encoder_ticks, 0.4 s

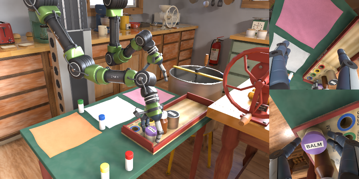R joints -19 30 67 -23 -64 -142, 683 -55 56, 0 0 -100, -97 25 0, 71, tips 0 -45 145, 12 43 146, -12 43 146. L joints -4 -9 137 -21 -93 -154, 413 241 163, 0 0 -100, 86 51 0, 126, tips 0 75 145, 12 -74 147, -12 -74 147. Torso joints 601. Base. Camera 1152 -595 582, -67 62 -41, 67 74 2
1832,2387,2812,1782,1320,428,71,0,-45,145,12,43,146,-12,43,146,2007,1944,3607,1806,990,300,126,0,75,145,12,-74,147,-12,-74,147,601,0,0,2048

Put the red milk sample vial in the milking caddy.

1855,2392,2903,1798,1236,389,58,0,-37,145,12,36,146,-12,37,146,2007,1944,3607,1806,989,300,126,0,75,145,12,-74,147,-12,-74,147,601,0,0,2048
